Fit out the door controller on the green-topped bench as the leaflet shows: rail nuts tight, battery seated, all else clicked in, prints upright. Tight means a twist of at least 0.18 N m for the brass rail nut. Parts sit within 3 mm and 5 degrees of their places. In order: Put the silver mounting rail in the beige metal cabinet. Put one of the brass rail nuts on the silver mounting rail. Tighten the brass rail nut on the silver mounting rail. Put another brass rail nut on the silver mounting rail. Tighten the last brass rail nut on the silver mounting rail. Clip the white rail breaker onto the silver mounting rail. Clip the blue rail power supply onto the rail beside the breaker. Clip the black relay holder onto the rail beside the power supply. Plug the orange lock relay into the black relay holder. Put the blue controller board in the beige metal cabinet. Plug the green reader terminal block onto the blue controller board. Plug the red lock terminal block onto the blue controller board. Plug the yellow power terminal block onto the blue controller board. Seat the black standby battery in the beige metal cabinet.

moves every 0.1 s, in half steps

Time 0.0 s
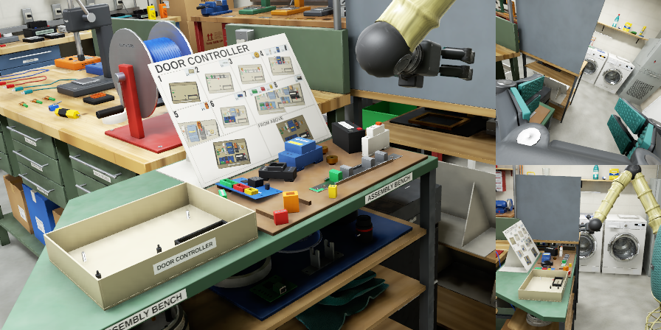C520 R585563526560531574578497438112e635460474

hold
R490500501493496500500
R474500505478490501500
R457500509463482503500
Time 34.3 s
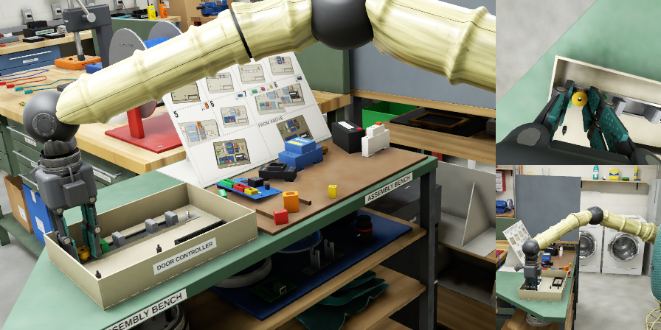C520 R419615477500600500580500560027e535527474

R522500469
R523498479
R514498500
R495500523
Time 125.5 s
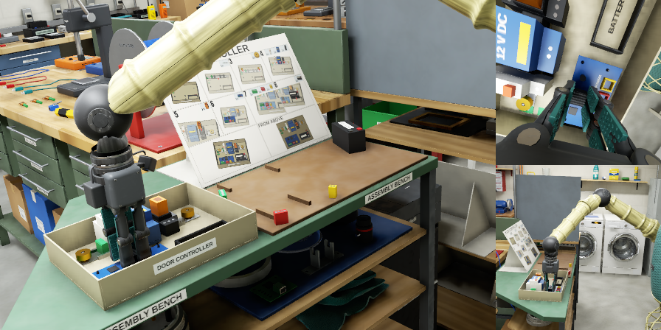C520 R442613467500600500562500422024e549501473

hold
hold
R500494500500500500510
R500494500500500500508
hold
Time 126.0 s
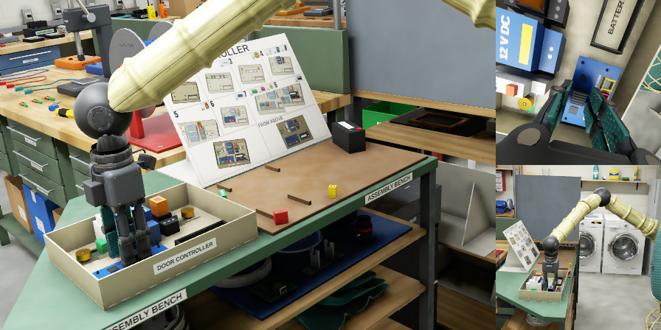C520 R442612467500600500562500422032e549500473

hold
hold
hold
hold
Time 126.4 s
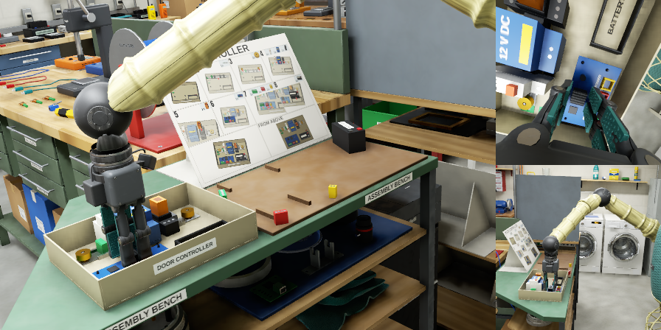C520 R442612467500600500562500422032e549500473

R499470497
R503440502501498503500
R517424525508486517500e558446513
R534430552519472530500e593430529
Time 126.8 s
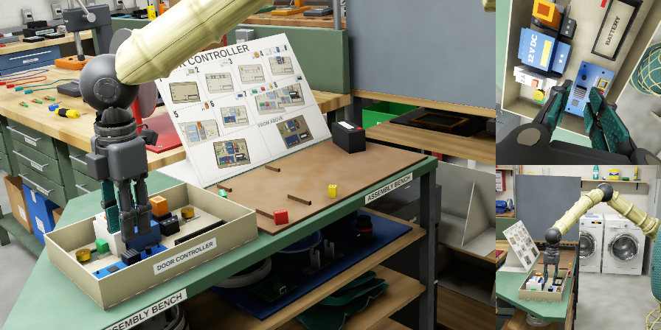C520 R443602469495600502566505425032e555494473

R550448578528458538500e613428537
R561470592533450537497
R568486599531444522497
R572494604528442504500
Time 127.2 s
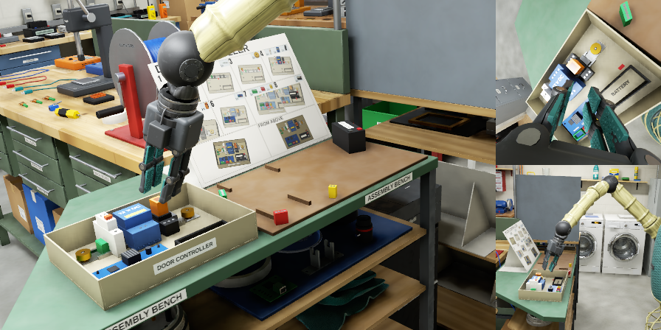C520 R457594490467593517585537463029e579481481

R573502609519442484500e584534581
R574508605510446469500e567562589
R569514597496448457500
R561516583486452451500
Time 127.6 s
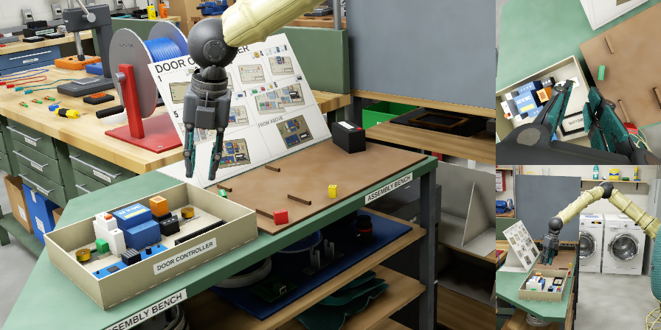C520 R473595512483598509599517502029e594492499

R546522562483462459500
R530526540486476473500
R516516517492488486500
R505506503
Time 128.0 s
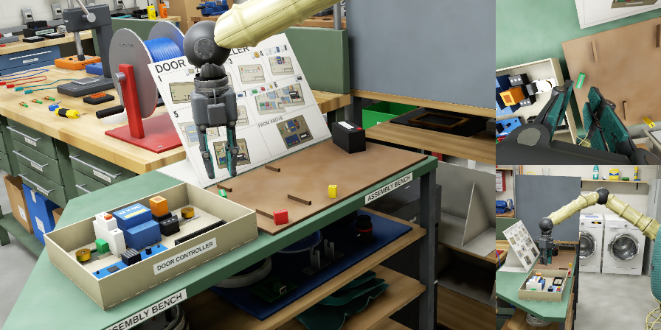C520 R479600520499600499598501517029e593503505

hold
R498498499501500498500
hold
R499502502
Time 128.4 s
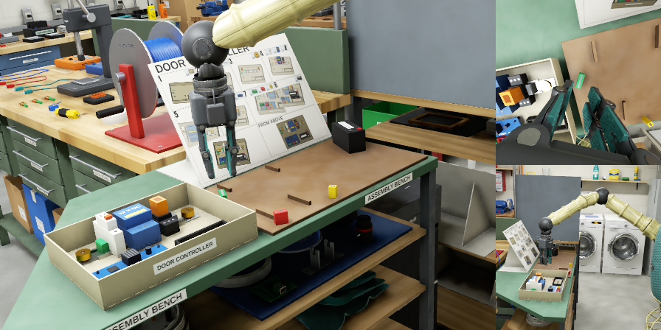C520 R479599520500600500598500518029e592503505

R498518511
R495536523500498500500
R495548520e489534514
R497550508e490530513
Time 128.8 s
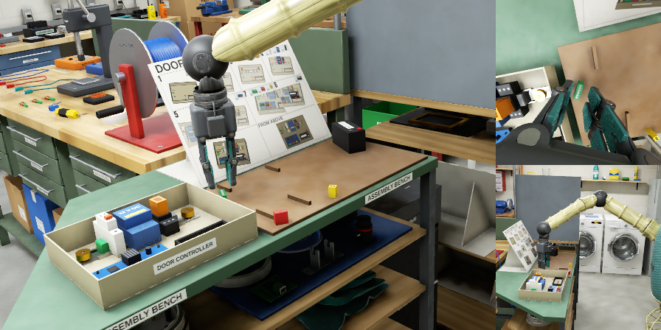C520 R478606523500600500598500519029e590507507

R500544500e492522509
R501538498
R500524500
hold
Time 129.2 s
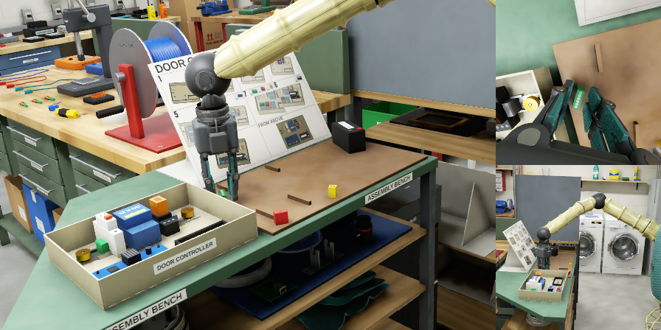C520 R478614523500600500598500519029e588511508

hold
R499498497500500500471
hold
hold
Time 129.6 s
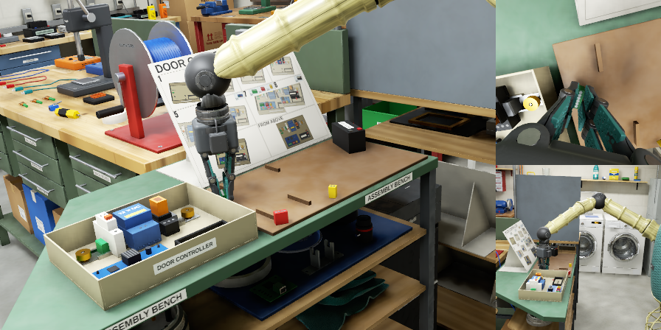C520 R478614523500600500598500519012e588511508

hold
hold
R500500500
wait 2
R500472500
R499442497502500501500
R493414484505506508500
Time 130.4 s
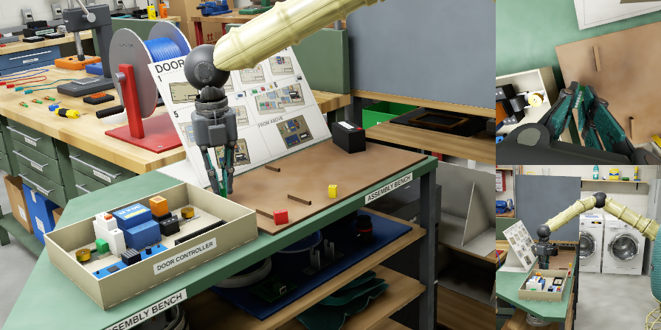C520 R478609523500600500598500519011e590508507

R482408468511514516500e529440476
R465436443516524531500
R453472421519534545500
R446492405514540546500
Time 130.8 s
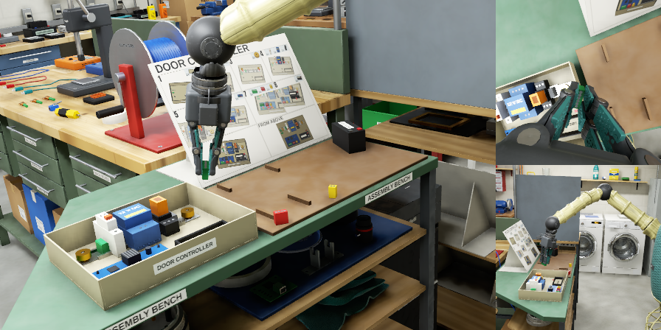C520 R471595512479597513598520502011e594493500

R444494397506540544500e469420422
R444498392495542535500e450436417
R444500390482542524500
R441502386474544512500
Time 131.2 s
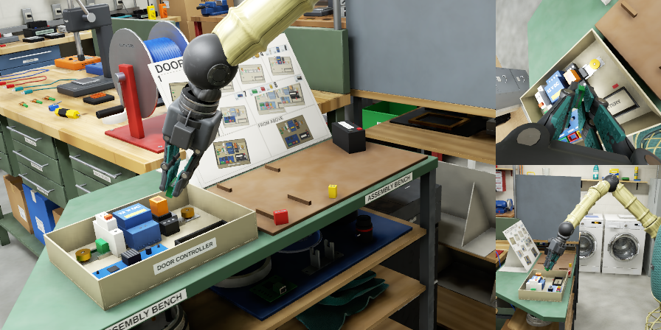C520 R459594490461590520586544472011e584479482

R441502386471544498500
R443504391468544483500e417524463
R446506394468544468500e406546472
R451516401470542458500e395560468
